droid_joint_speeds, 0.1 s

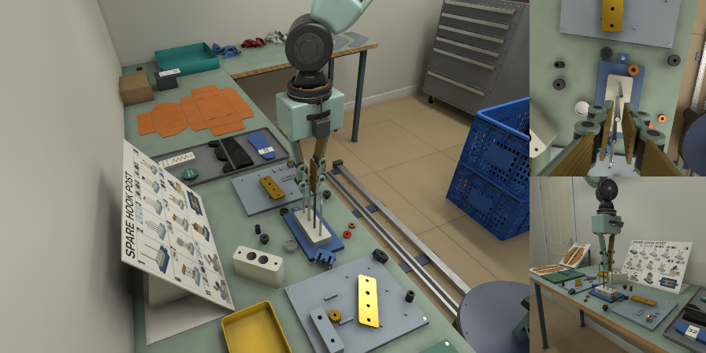R joints 28 40 102 1 39 62, 721 -356 143, 0 1 -100, -100 0 0, 15. Torso joints 151. Base. Camera 998 182 647, -23 -76 -61, -93 35 -8

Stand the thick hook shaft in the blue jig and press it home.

[0.00, 0.00, 0.00, 0.00, 0.00, 0.00, 0.88, 0.000, 0.000, 0.000, 0.00]
